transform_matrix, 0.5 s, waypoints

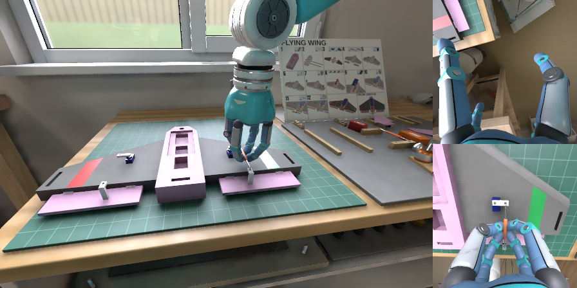R 407 -224 54, 7 -1 -100, -87 -49 -6, 7, tips 0 -10 124, 11 0 123, 0 11 124, -11 0 123. L 401 255 196, 1 1 -100, -97 -23 -1, 122, tips 0 68 123, 93 0 111, 0 -68 123, -96 0 109. Base. Head -26 28. Camera 159 -41 233, 79 -40 -46, -45 -90 0
right matrix: 0.485 -0.871 0.073 0.407 -0.873 -0.488 -0.014 -0.224 0.048 -0.057 -0.997 0.054; gripper: 0.007; thumb: 0.000 -0.010 0.124; index: 0.011 0.000 0.123; middle: 0.000 0.011 0.124; ring: -0.011 0.000 0.123
left matrix: 0.230 -0.973 0.007 0.401 -0.973 -0.230 0.006 0.255 -0.004 -0.008 -1.000 0.196; gripper: 0.122; thumb: 0.000 0.068 0.123; index: 0.093 0.000 0.111; middle: 0.000 -0.068 0.123; ring: -0.096 0.000 0.109
base: 0.000 0.000 0.000
head: -0.462 0.481

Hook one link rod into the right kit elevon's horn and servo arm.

right matrix: 0.487 -0.873 0.037 0.407 -0.873 -0.487 -0.006 -0.224 0.023 -0.029 -0.999 0.050; gripper: 0.000; thumb: 0.000 -0.007 0.122; index: 0.008 0.000 0.122; middle: 0.001 0.008 0.122; ring: -0.009 0.000 0.122
left gripper: 0.121; index: 0.096 0.000 0.108; middle: 0.000 -0.067 0.123
